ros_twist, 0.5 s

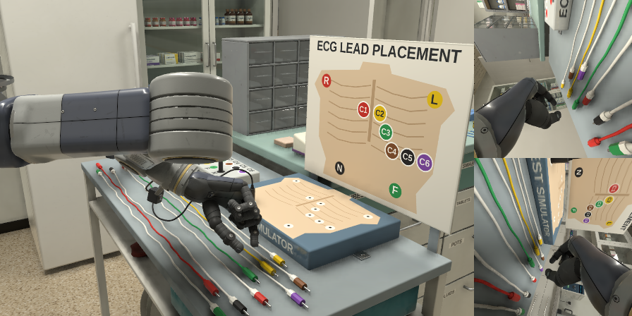R 446 -289 62, 3 -78 -63, 100 0 5, 5, tips 15 33 124, 15 62 126, 7 44 74, -10 40 66, -21 39 60. L 446 390 64, 2 78 -63, -100 -1 -4, 5, tips 15 -32 124, 16 -61 125, 6 -43 74, -10 -40 66, -21 -39 60. Base. Camera 108 -844 422, 48 82 -31, 86 -51 -1

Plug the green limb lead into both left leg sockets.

right_twist: {linear: {x: 0.002, y: 0.002, z: -0.043}, angular: {x: -0.11, y: 0.00, z: 0.00}}
right_gripper: {position: 0.005}
right_thumb: {thumb_x: 0.000, thumb_y: 0.000, thumb_z: 0.000}
right_index: {index_x: 0.000, index_y: 0.000, index_z: 0.000}
right_middle: {middle_x: 0.000, middle_y: 0.000, middle_z: 0.000}
right_ring: {ring_x: 0.000, ring_y: 0.000, ring_z: 0.000}
right_little: {little_x: 0.000, little_y: 0.000, little_z: 0.000}
left_twist: {linear: {x: 0.002, y: -0.003, z: -0.047}, angular: {x: 0.10, y: -0.01, z: 0.00}}
left_gripper: {position: 0.006}
left_thumb: {thumb_x: 0.000, thumb_y: 0.000, thumb_z: 0.000}
left_index: {index_x: 0.000, index_y: 0.000, index_z: 0.000}
left_middle: {middle_x: 0.000, middle_y: 0.000, middle_z: 0.000}
left_ring: {ring_x: 0.000, ring_y: 0.000, ring_z: 0.000}
left_little: {little_x: 0.000, little_y: 0.000, little_z: 0.000}
cmd_vel: {linear: {x: 0.000, y: 0.000}, angular: {z: 0.000}}
